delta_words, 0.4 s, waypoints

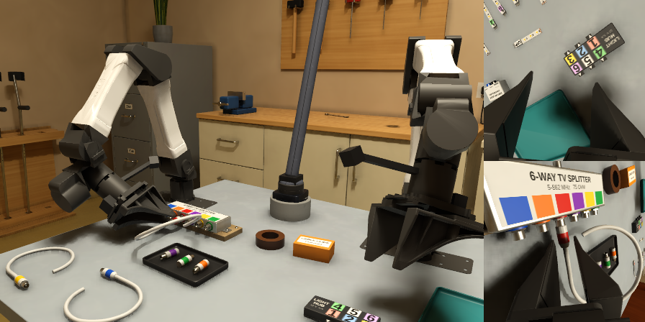R -163 318 829, 77 61 -20, 51 -77 -39, 24. L 193 247 495, -28 89 -36, -14 33 93, 75. Camera 354, 0 23 97, 100 0 0

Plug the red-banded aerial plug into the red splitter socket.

R left 36 up 47 tipnear 6 cw 8 tipleft 7 open 12
